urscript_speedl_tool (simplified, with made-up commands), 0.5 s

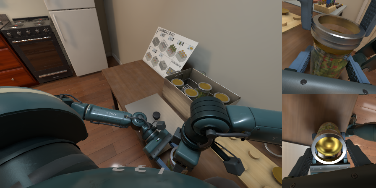R 127 395 134, -1 100 -1, -57 -1 -82, 71. L 129 465 132, 67 27 -69, -72 1 -69, 69. Base. Head 33 43. Camera 522, 0 68 73, 100 0 0

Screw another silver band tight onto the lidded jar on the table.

right: speedl(in_tool([0.000, -0.001, 0.013, 0.00, 0.00, 0.00]), a=5)
right: rq_move(125)
left: speedl(in_tool([0.000, 0.000, 0.000, 0.00, 0.00, 0.00]), a=5)
left: rq_move(139)
set_base([0.000, 0.000, 0.000])
set_head([0.00, 0.00])
